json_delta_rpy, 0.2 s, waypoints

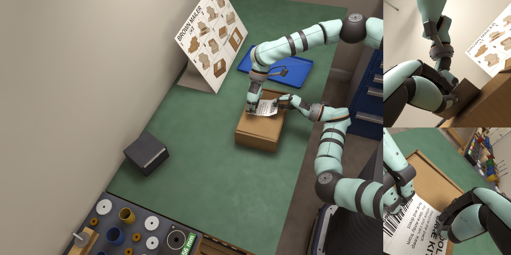R 595 -96 87, -1 -6 -100, 13 99 -6, 6, tips 13 29 104, 17 48 104, 4 48 104. L 519 -123 104, 85 4 -53, -53 -2 -85, 0, tips 14 -34 103, 18 -47 104, 5 -46 105. Base. Camera 394 608 996, 34 -48 -81, -90 -42 -13

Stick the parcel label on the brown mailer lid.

{"right": {"position": {"x": 0.0, "y": -1.3, "z": -5.9}, "rotation": {"roll": 0.1, "pitch": -0.2, "yaw": -0.2}, "grip": 0.13, "thumb": {"thumb_x": 0.0, "thumb_y": -0.1, "thumb_z": 0.0}, "index": {"index_x": 0.9, "index_y": 2.8, "index_z": 1.9}, "middle": {"middle_x": 0.0, "middle_y": 2.0, "middle_z": 1.0}}, "left": {"position": {"x": 0.8, "y": 0.0, "z": 0.0}, "grip": 0.33, "thumb": {"thumb_x": -1.6, "thumb_y": 17.9, "thumb_z": 0.3}, "index": {"index_x": -0.1, "index_y": -9.3, "index_z": 0.4}, "middle": {"middle_x": -1.0, "middle_y": -10.0, "middle_z": 1.0}}, "base": {"forward": -0.8, "left": 0.5, "turn_left": 0.0}}
